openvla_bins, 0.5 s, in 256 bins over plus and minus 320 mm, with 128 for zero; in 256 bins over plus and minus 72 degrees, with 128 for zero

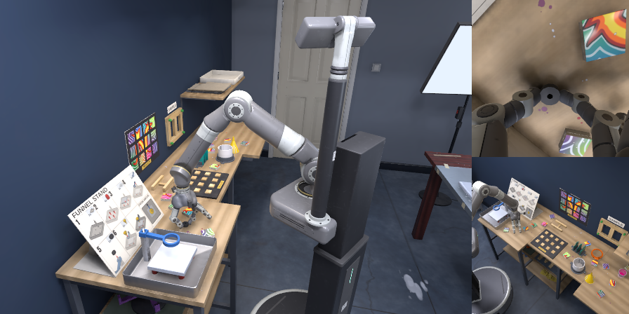R -238 310 1499, -1 90 43, 81 -24 53, 23, tips 0 -25 175, 30 117 163, 0 21 177, -30 114 166. Base. Camera 951, 1 -90 -43

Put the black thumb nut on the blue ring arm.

128 109 118 129 92 111 13 128 128 128 128 123 131 128 128 128 128 125 130 128 128 128
